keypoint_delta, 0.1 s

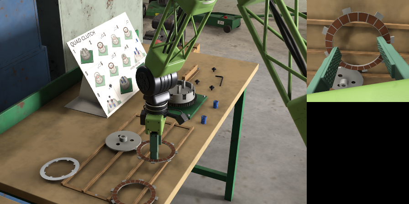R 12 725 1047, 0 100 1, -14 1 -99, 71. Base. Camera 765, 0 47 88, 100 -1 0

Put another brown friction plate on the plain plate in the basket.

R507472535504500504496500496 B500500500
